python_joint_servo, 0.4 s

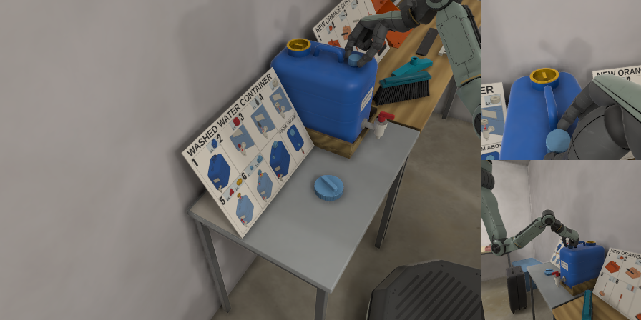R joints 26 9 115 36 -88 9, 595 -61 296, 13 56 -82, 98 -22 0, 20, tips 20 29 149, 20 85 150, 8 53 89, -13 48 80. Torso joints 717. Camera -21 787 935, 59 -38 -71, -62 -77 -10
arm.servo_j([0.458, 0.152, 2.005, 0.633, -1.535, 0.160])
arm.gripper.move(0.020)
arm.move_thumb(0.020, 0.029, 0.149)
arm.move_index(0.020, 0.085, 0.150)
arm.move_middle(0.008, 0.053, 0.089)
arm.move_ring(-0.013, 0.048, 0.080)
torso.move(0.717)

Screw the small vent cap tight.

arm.servo_j([0.443, 0.125, 2.040, 0.586, -1.504, 0.214])
arm.gripper.move(0.017)
arm.move_thumb(0.020, 0.032, 0.149)
arm.move_index(0.020, 0.082, 0.150)
arm.move_middle(0.008, 0.052, 0.089)
